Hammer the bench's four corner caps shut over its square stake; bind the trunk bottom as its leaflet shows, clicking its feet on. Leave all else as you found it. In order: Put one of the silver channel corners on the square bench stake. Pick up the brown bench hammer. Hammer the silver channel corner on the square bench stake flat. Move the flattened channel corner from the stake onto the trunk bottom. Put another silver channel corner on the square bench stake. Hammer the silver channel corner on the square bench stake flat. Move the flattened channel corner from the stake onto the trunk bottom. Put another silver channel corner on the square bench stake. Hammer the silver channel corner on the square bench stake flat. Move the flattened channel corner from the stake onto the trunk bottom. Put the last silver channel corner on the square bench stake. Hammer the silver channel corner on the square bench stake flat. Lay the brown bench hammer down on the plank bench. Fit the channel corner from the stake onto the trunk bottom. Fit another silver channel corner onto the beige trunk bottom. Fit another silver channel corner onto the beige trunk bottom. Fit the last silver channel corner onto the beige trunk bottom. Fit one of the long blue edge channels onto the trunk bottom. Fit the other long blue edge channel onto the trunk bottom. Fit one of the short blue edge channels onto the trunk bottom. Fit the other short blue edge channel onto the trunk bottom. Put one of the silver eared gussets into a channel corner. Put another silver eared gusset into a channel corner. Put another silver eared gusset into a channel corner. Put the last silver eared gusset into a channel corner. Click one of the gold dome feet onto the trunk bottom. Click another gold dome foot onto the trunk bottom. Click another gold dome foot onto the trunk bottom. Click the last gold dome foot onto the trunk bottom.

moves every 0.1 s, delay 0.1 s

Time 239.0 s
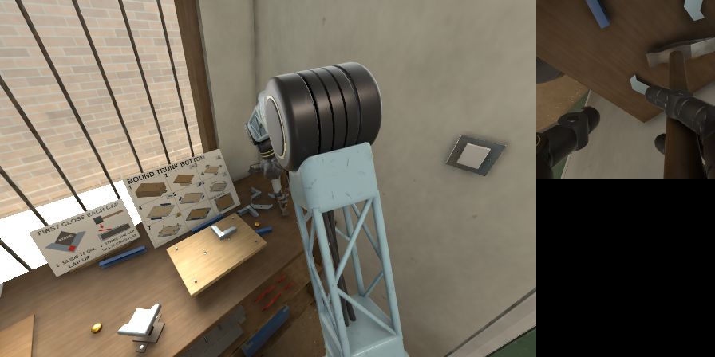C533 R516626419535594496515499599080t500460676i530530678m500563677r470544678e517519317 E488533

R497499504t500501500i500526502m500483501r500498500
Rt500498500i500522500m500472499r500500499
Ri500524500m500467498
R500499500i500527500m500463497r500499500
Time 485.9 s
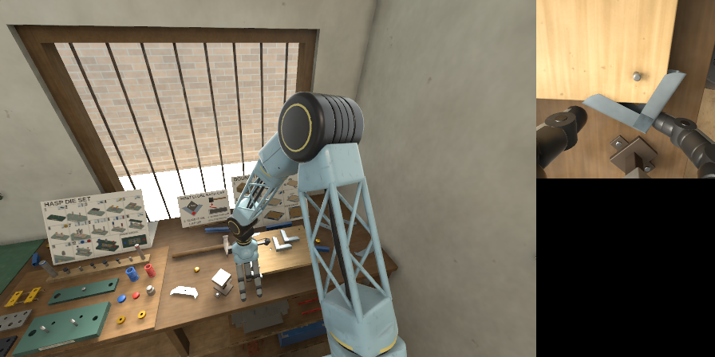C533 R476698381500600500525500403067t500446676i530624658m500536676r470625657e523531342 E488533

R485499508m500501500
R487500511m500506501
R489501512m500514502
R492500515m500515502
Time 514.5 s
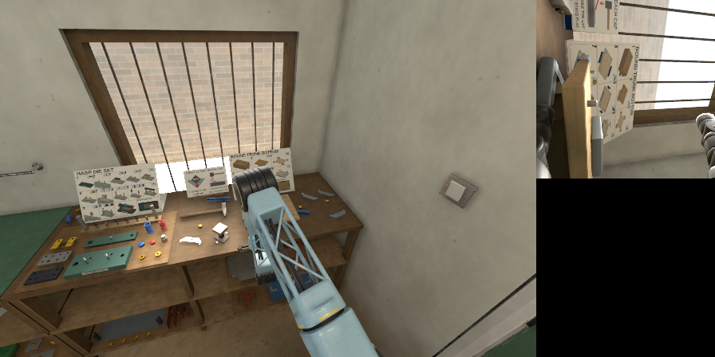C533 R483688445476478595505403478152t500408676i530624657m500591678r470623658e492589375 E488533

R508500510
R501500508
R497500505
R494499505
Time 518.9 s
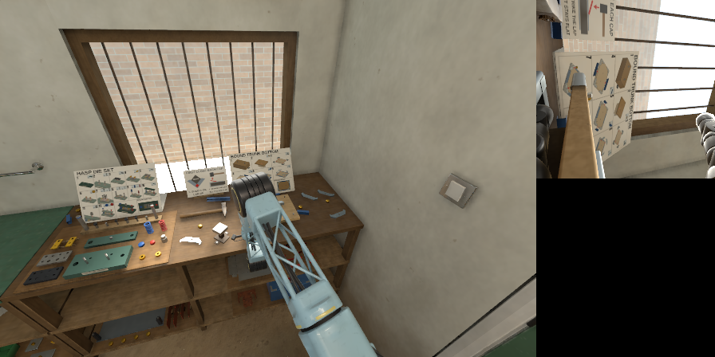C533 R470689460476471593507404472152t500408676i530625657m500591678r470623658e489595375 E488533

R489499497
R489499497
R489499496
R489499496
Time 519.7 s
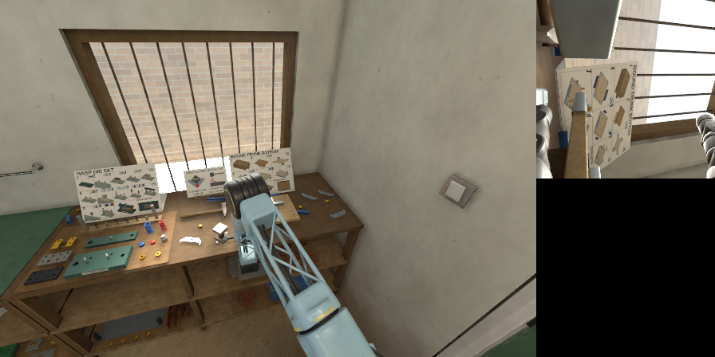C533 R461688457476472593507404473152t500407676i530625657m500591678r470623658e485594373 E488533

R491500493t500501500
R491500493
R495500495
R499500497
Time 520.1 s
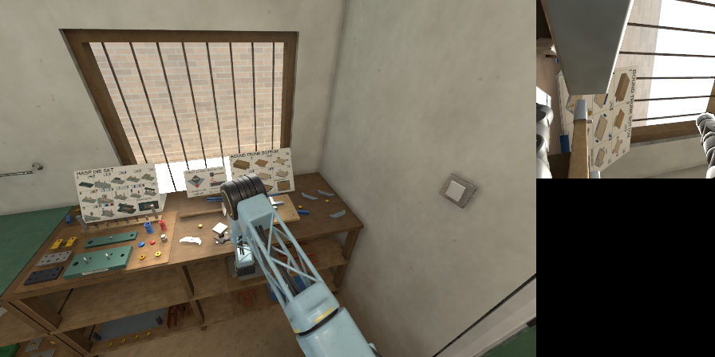C533 R457688454476472593506404473152t500408676i530625657m500591678r470623658e483594372 E488533

R505500493
R509500488
R510498483499500500500
R508497482497500500500
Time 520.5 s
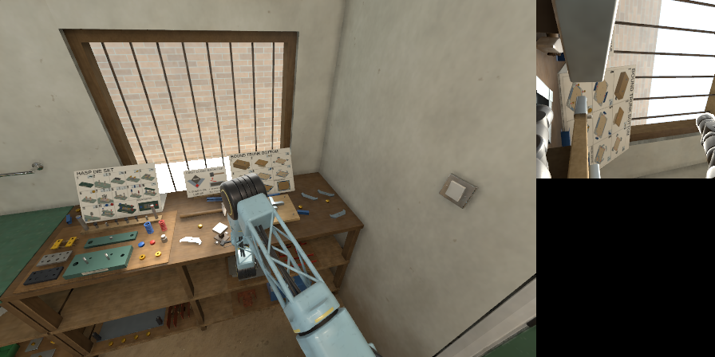C533 R460688450476473593506404474152t500408676i530625657m500591678r470623658e483592371 E488533

R506497481496500499500
R506496481496500499500
R506495479495501499500
R505492477493501498500
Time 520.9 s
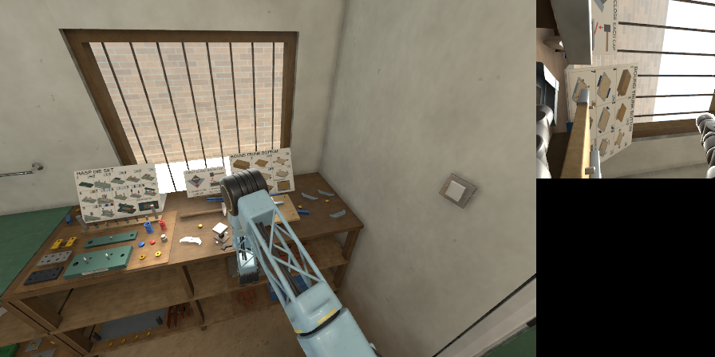C533 R462687442476478595505402479152t500408676i530625657m500591678r470623658e484588370 E488533

R505491477492500498500
R504491479493500498500
R503495487495500499500
hold
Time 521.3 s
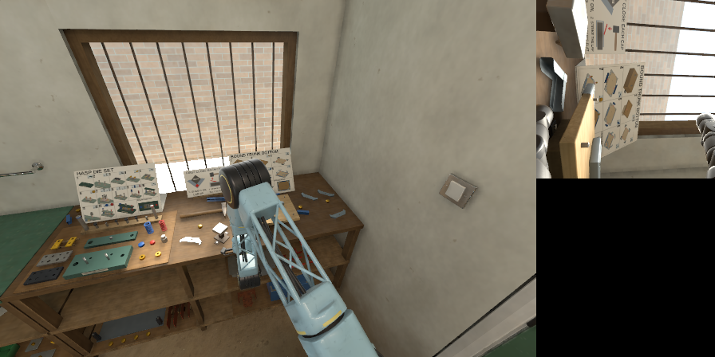C533 R464684434476489596502401489152t500408676i530625657m500591678r470623658e485577366 E488533

hold
hold
R502492494497500499500t500502500m500498499
R505483487494500499500t500506500m500495500
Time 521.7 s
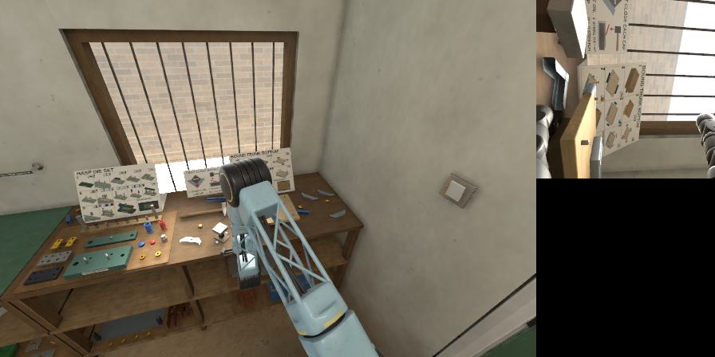C533 R465683432475491597502400492152t500408676i530624657m500590679r470623658e487574364 E488533

R508473481491500498500t500509500m500492499
R509470479489500498500t500510500m500491500e532446479
R509467478488500497500t500508500m500493500e548443480
R511467477488501497500t500507502i500498502m500488503r500499500e556445479
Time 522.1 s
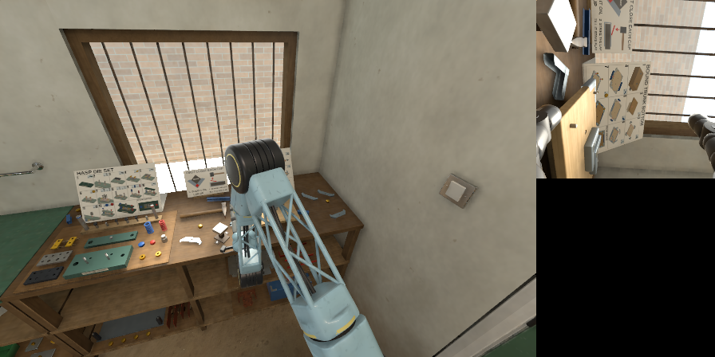C533 R468672424476506597499400506137t500419676i530625657m500579678r470623658e498554356 E488533

R508471480490500498500t500497500i500500499m500499500r500502498e546454476
R505478485493499498500t500499499m500499499
R503488492495499499500t500501499i500501499r500504496
Ri500503497m500498500
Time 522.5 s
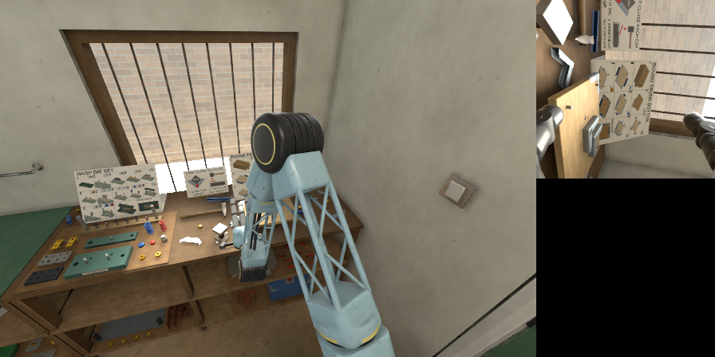C533 R471663418476517595495401516133t500420676i530621661m500575678r470622660e511539347 E488533

R501499500t500514502i500501499m500479502r500500499
Rt500502500i500503497m500501500r500504496
Rt500499499i500505496m500505499r500503497
Ri500505496r500506494
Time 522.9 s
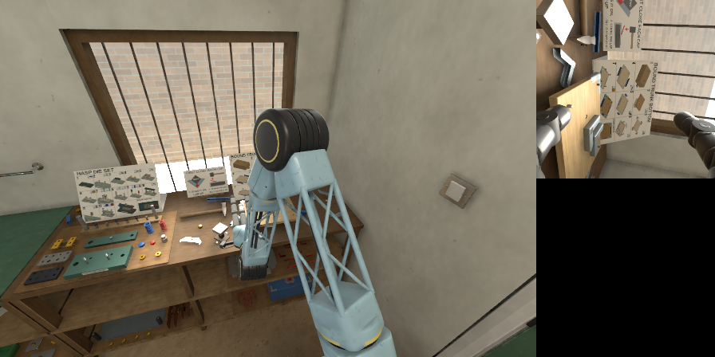C533 R471663418476518595496402517124t500425677i530621661m500571679r470618662e512538347 E488533

R499501500500500499500i500504496
R498501501500499498500
R496502501499499497500i500502498
R496503502498498497500i500503497
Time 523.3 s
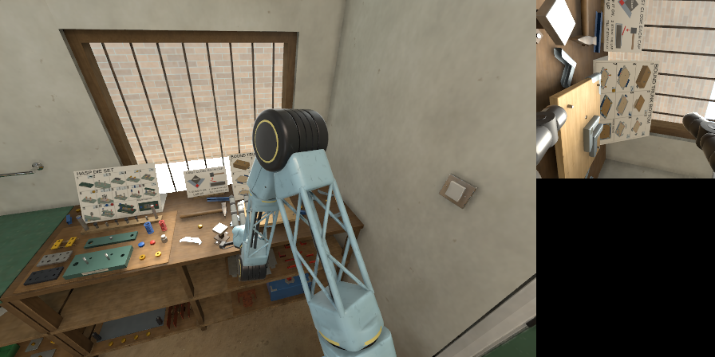C533 R470664418475519595493402518129t500423676i530621660m500575678r470619662e511538346 E488533

R494504502498497496500
R493505502498497494500i500504496e503498499
R491506502497496493500
R490507502496495492500
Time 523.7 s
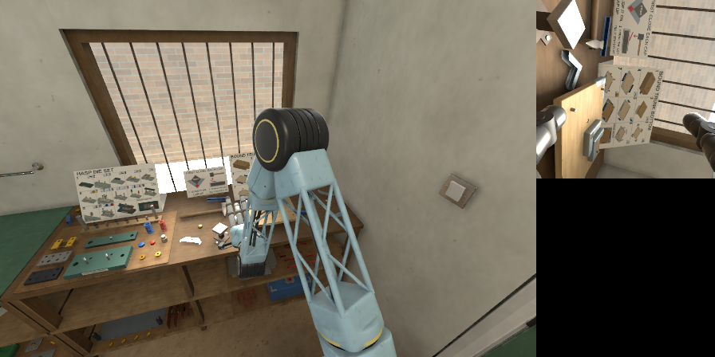C533 R467666419473524593485403520129t500422676i530621660m500575678r470619662e512537346 E488533

R490508502496494491500
R489508502496494490500e503497498
R488508502496493490500e505497498
R487509502496492489500e504496497
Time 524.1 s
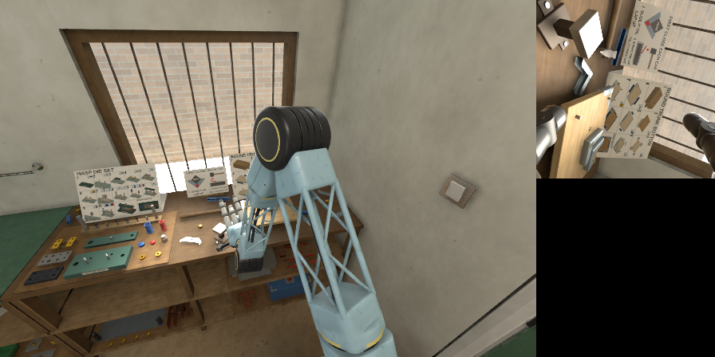C533 R462670419469532589470407523129t500422676i530621660m500575678r470619662e513536345 E488533

R487510501495491487500e503496495
R486509501495490486500e503495495
R487509501495489486500e504495495
R488511499495488485500e504496496
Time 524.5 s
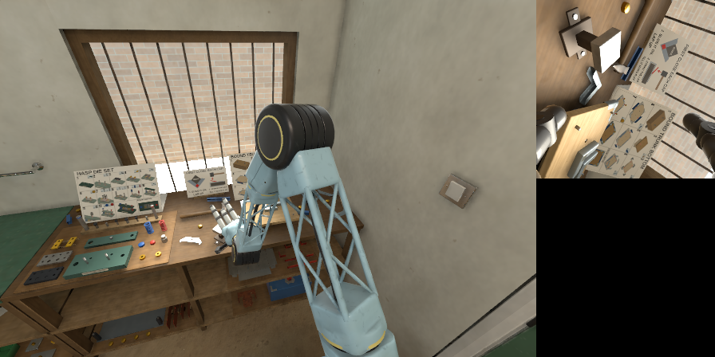C533 R456674420464544583449417522129t500422676i530621660m500575678r470619662e513535343 E488533

R488510499496487485500e504496496
R489509498496485484500e504495495
R489509497496485484500e504495495
R490508497495484483500e504495495
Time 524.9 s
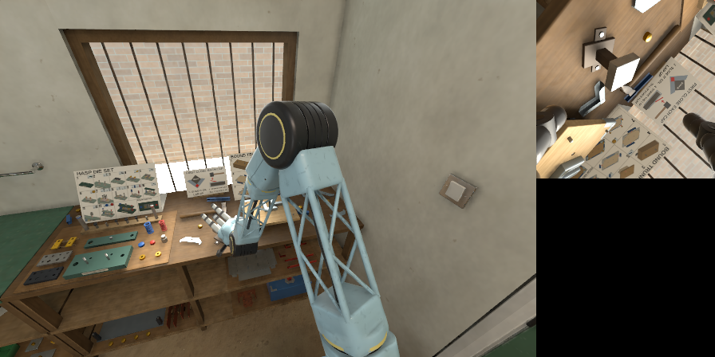C533 R452678419461555574430430515129t500422676i530621660m500575678r470619662e514533342 E488533

R491508496495483483500e505495495
R493506495496482483500e505495495
R494506493496481483500e505495495
R495504493496480483500e505495495
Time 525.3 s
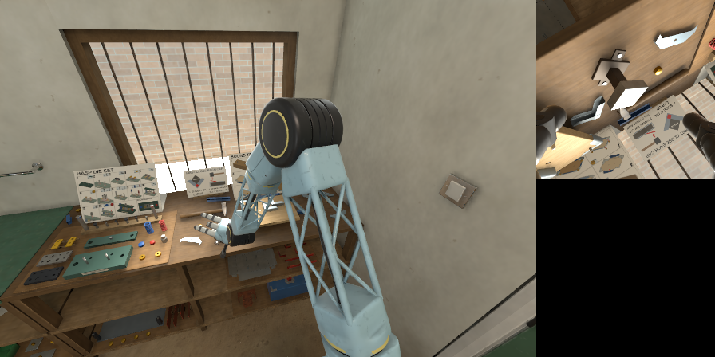C533 R448682416460570560412453495129t500422676i530621660m500575678r470619662e516531339 E488533

R497502492496480484500e505495495
R499501492496479484500e505495495
R501500491496478484500e504496496
R502500491496478484500e504496496
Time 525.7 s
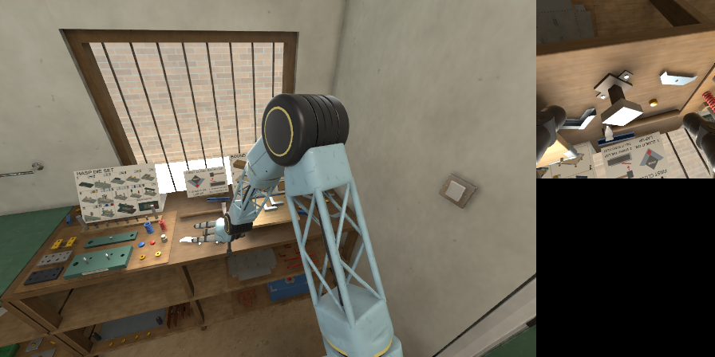C533 R447683413461580546408471473129t500422676i530621660m500575678r470619662e517530338 E488533

R504498490496478485500e504496496
R506497489495476485500e503497496
R509496490495476485500e503497496
R510496490494477486500e503498498
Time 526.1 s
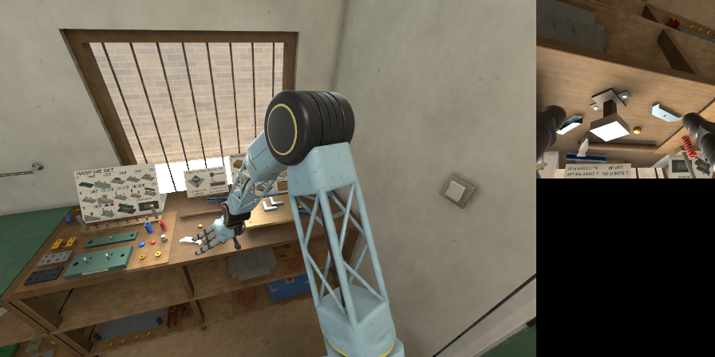C533 R450682408468591528420490441129t500422676i530621660m500575678r470619662e518528335 E488533

R511496490494477487500e502499499
R513496489494477488500e501499500
R513496489493477489500e500500501
R513496489493477490500e499501502
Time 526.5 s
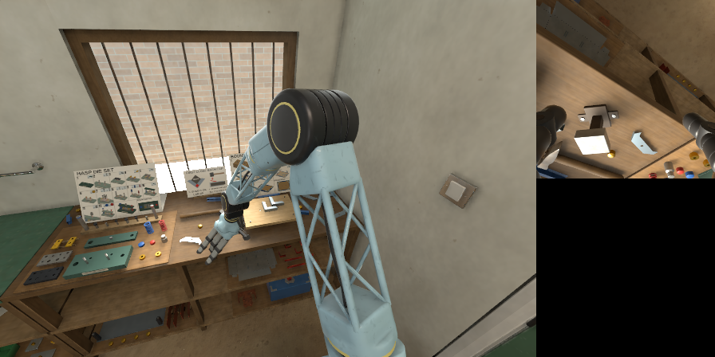C533 R455681403478597512443497418129t500422676i530621660m500575678r470619662e519527335 E488533

R513496490492478491500e499502503
R514496490492480492500e498503503
R514495490492481493500e498503504
R513495491492481494500e498503504
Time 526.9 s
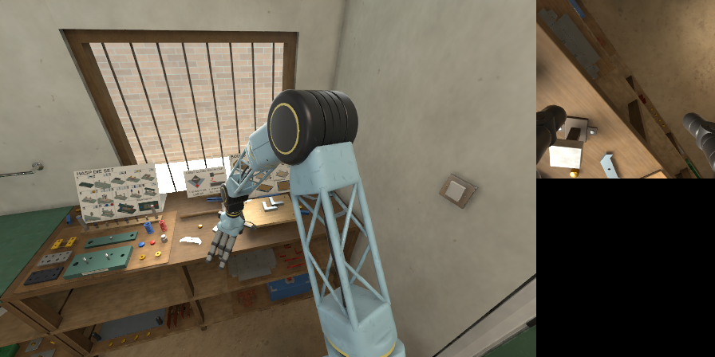C533 R461679398488599497469493405129t500422676i530621660m500575678r470619662e519528336 E488533

R513495491492482494500e498503505
R512495492492483495500e498504505
R511494492492484496500e498504504
R511494493492485497500e498504504
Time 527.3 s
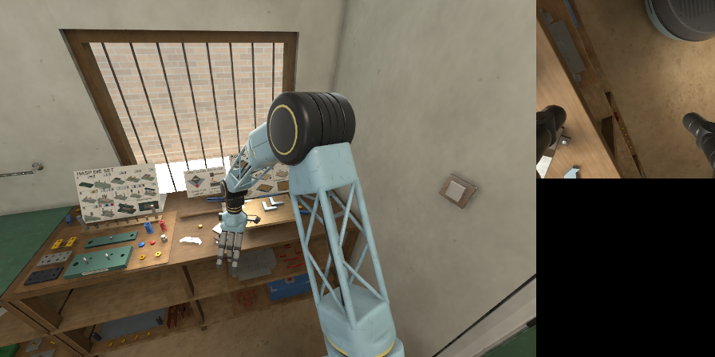C533 R466676394497599484494484401129t500422676i530621660m500575678r470619662e519529337 E488533

R510494493493487498500e498503504
R509493494493488498500e498502504
R508493494493489498500e498503503
R507494495494490499500e498503503
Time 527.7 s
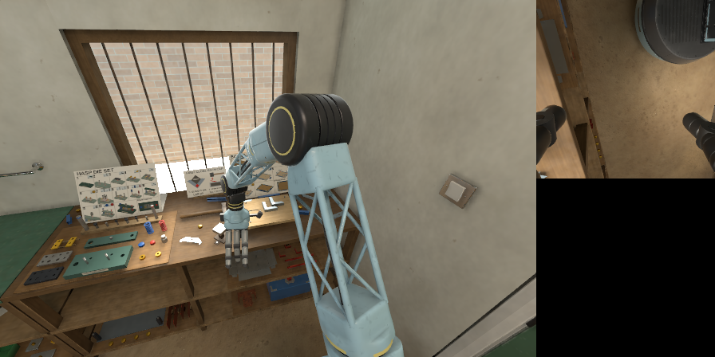C533 R470674392503597475511475404129t500422676i530621660m500575678r470619662e518530338 E488533

R506495495495491499500
R506495496495493499500
R505496497496494499500
R504497498497495500500
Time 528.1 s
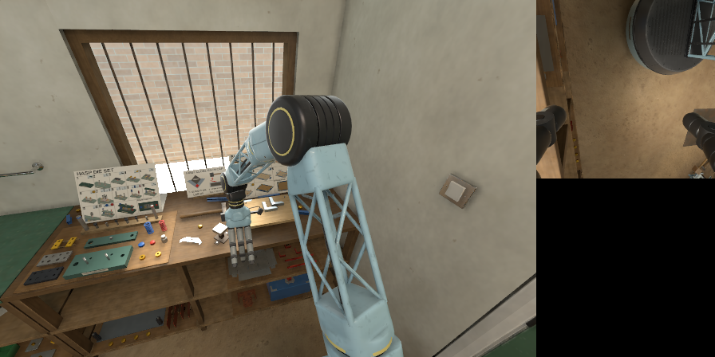C533 R473672390508595469521468408129t500422676i530621660m500575678r470619662e519531339 E488533

R503497498497496500500e497501500
R502498499
R500499500499499500500
hold
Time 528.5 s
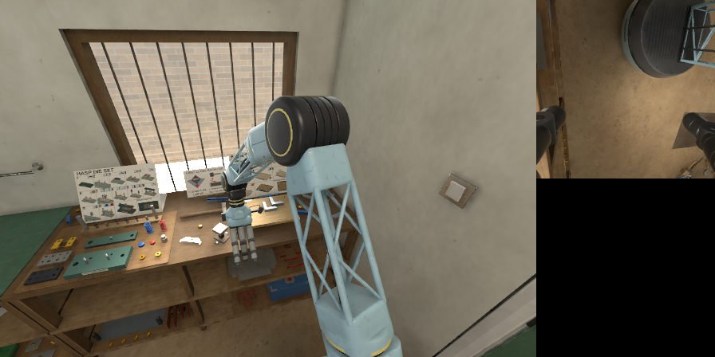C533 R474671389509594467525466409129t500422676i530621660m500575678r470619662e518531339 E488533

R501500500
hold
hold
B501500500
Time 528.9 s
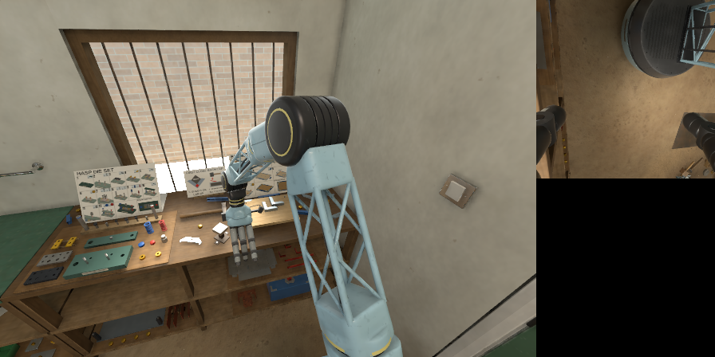C533 R474671389509594467525466409129t500422676i530621660m500575678r470619662e518531340 E488533

B509500500
B521500500
B535500500
B546500500
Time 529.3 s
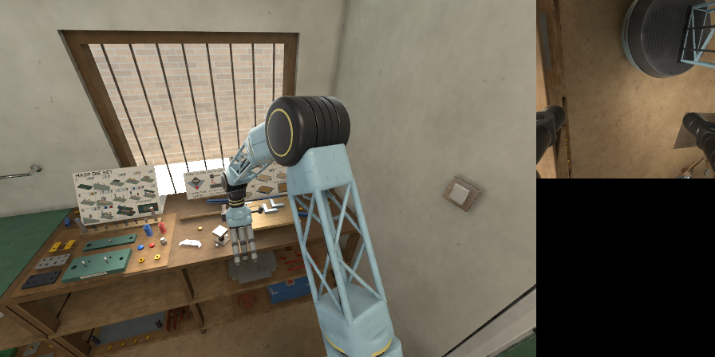C533 R474671389509594467525466409129t500422676i530621660m500575678r470619662e518531340 E488533

B555500500
B562500501
B566500501
B567500501
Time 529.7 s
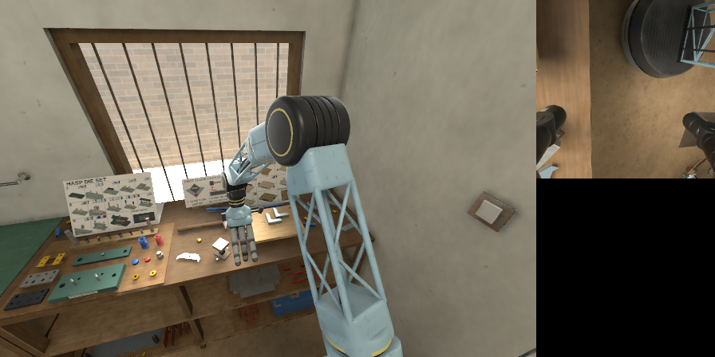C533 R474671389509594467525466409129t500422676i530621660m500575678r470619662e518531339 E488533

B566500500
B562500500
B555500500
B545500500
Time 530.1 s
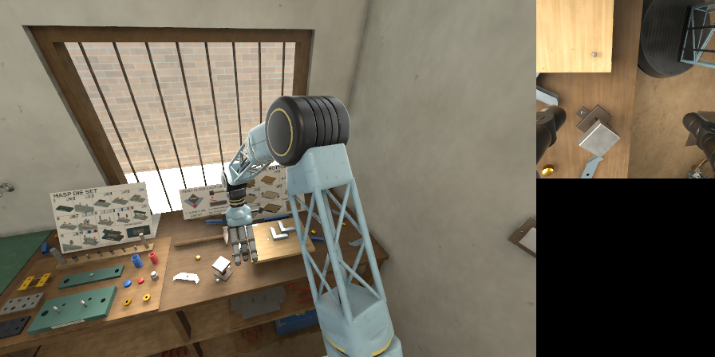C533 R474671389509594467525466409129t500422676i530621660m500575678r470619662e518531339 E488534

B534500500
B521500500
hold
hold
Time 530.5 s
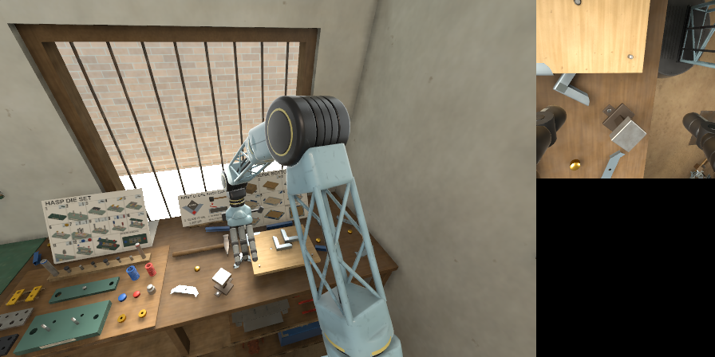C533 R474671389509594467525466409129t500422676i530621660m500575678r470619662e518531339 E488534

hold
hold
hold
hold
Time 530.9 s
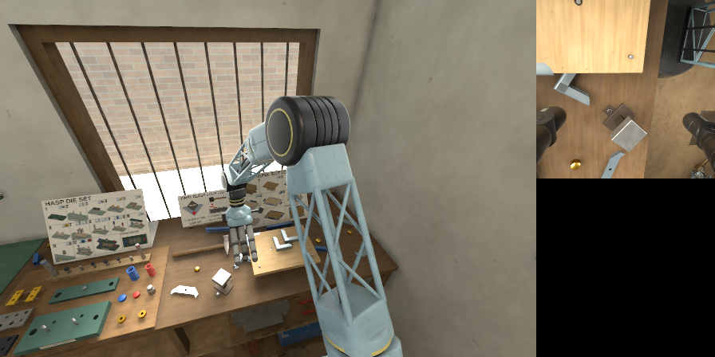C533 R474671389509594467525466409129t500422676i530621660m500575678r470619662e518531340 E488533

R499509505
R498518510
R497525514
R497525514
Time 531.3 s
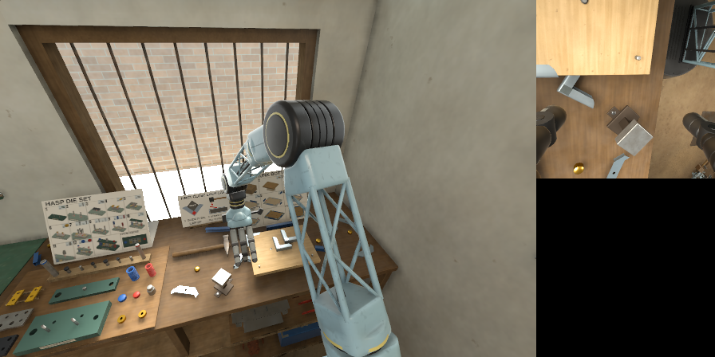C533 R473677393509594467525466409129t500422676i530621660m500575678r470619662e516535344 E488533

R497522512e498517520
R497518510e504514518
R499511506e505509512
R500504502e503503504
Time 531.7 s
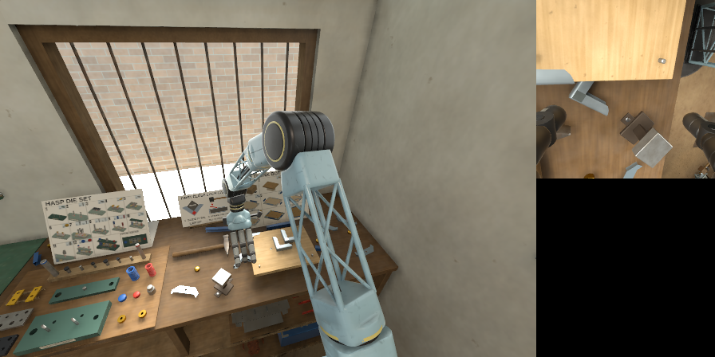C533 R472685397509594467525465410129t500422676i530621660m500575678r470619662e516541352 E488533

hold
hold
R501512500
R501524500
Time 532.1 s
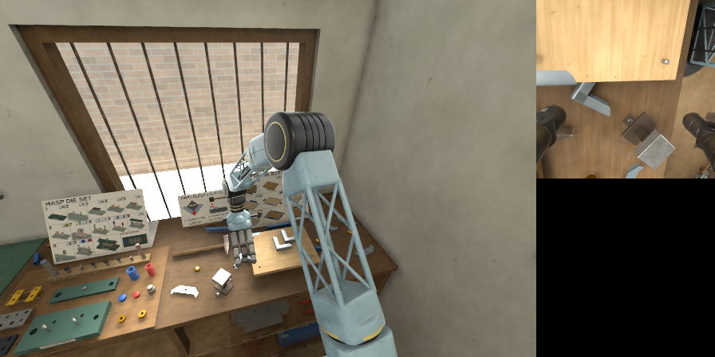C533 R472686397509594467525466409129t500422676i530621660m500575678r470619662e516542353 E488533

R500533500
R500532500e504519520
R500526500e506517518
R502519501
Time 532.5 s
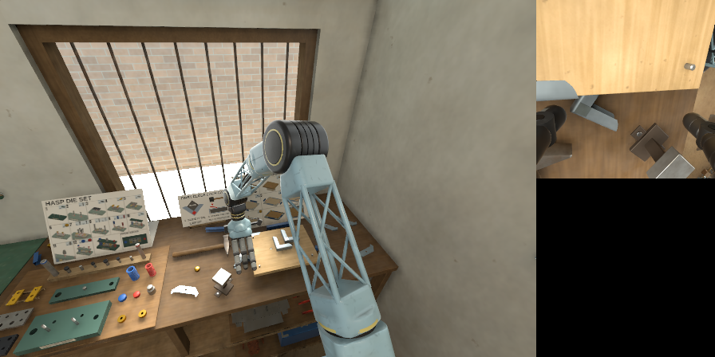C533 R472697397509594467525466410129t500422676i530621660m500575678r470619662e516547358 E488533

R500514499
R500510496
R502506493
R502502489
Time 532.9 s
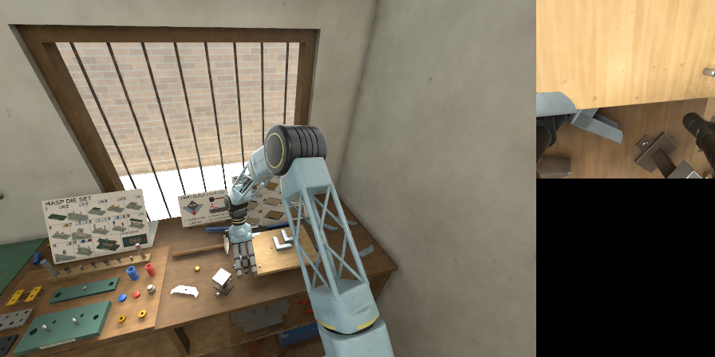C533 R472703396509594467525466409130t500422676i530621660m500575678r470619662e516551361 E488533

R502501487
R501500487
R502500487t500501501
R502500486
